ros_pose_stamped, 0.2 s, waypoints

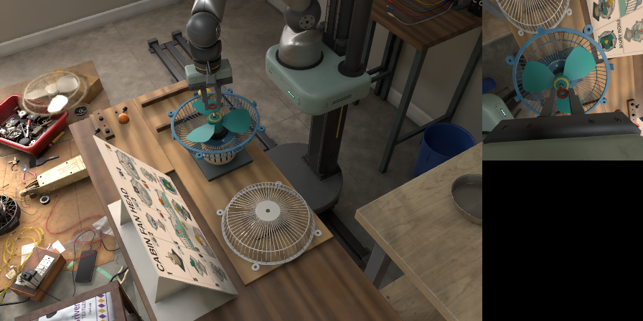R 453 209 1042, 1 0 -100, 98 -22 1, 23. Base. Camera 744 1024 1797, -27 -60 -76, -89 45 -4
pose: {position: {x: 0.4532, y: 0.2087, z: 1.0423}, orientation: {x: 0.780, y: 0.626, z: 0.001, w: 0.003}}
gripper: {position: 0.0227}
base: {forward: 0.0000, left: 0.0000, turn_left: 0.000}

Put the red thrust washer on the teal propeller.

pose: {position: {x: 0.4514, y: 0.2125, z: 1.0327}, orientation: {x: 0.782, y: 0.624, z: -0.001, w: 0.000}}
gripper: {position: 0.0008}
base: {forward: 0.0000, left: 0.0000, turn_left: -0.001}
